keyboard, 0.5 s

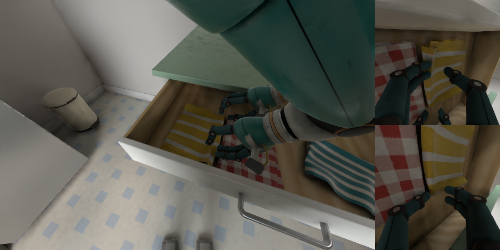R 140 315 303, -59 75 29, -73 -65 21, 28, tips 0 -23 146, 12 22 147, -12 22 147. L 79 307 169, -53 82 21, -75 -57 33, 24, tips 0 21 145, 12 -20 147, -12 -20 147. Base. Head 0 52. Camera 1037, 0 78 62, 100 0 0

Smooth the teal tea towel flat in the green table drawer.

R> d2 r8 s1 k1 l1 L> a1 r7 w1 l1
